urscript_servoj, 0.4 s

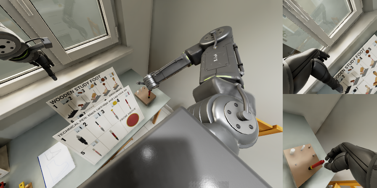R joints 104 63 -143 125 39 -79 137, 408 -353 162, 0 1 -100, 52 -85 -1, 6, tips 12 30 105, 20 48 105, 5 49 106, -8 34 55, -19 34 48. L joints 123 29 -112 101 82 -67 74, 564 75 442, 0 0 -100, -100 0 0, 81, tips 13 10 103, 18 -89 104, 3 -90 105, -11 -90 102, -24 -88 86. Torso joints 786. Base. Head -36 55. Camera 112 -43 705, 46 -34 -82, -59 -81 0
servoj([1.8069, 1.1012, -2.4878, 2.1858, 0.6812, -1.3720, 2.3959]) # right
rq_move(237) # right
set_thumb([0.012, 0.030, 0.105]) # right
set_index([0.020, 0.048, 0.105]) # right
set_middle([0.005, 0.049, 0.106]) # right
set_ring([-0.008, 0.034, 0.055]) # right
set_little([-0.019, 0.034, 0.048]) # right
servoj([2.1523, 0.5092, -1.9567, 1.7542, 1.4303, -1.1727, 1.2845]) # left
rq_move(0) # left
set_thumb([0.013, 0.010, 0.103]) # left
set_index([0.018, -0.089, 0.104]) # left
set_middle([0.003, -0.090, 0.105]) # left
set_ring([-0.011, -0.090, 0.102]) # left
set_little([-0.024, -0.088, 0.086]) # left
set_torso([0.786])
set_base([0.000, 0.000, 0.0000])
set_head([-0.6304, 0.9646])

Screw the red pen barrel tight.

servoj([1.7968, 1.2038, -2.4309, 2.2299, 0.5987, -1.3548, 2.2211]) # right
rq_move(236) # right
set_thumb([0.012, 0.030, 0.104]) # right
set_index([0.021, 0.049, 0.106]) # right
set_middle([0.005, 0.049, 0.105]) # right
set_little([-0.018, 0.034, 0.049]) # right
servoj([2.1515, 0.5084, -1.9571, 1.7519, 1.4301, -1.1724, 1.2833]) # left
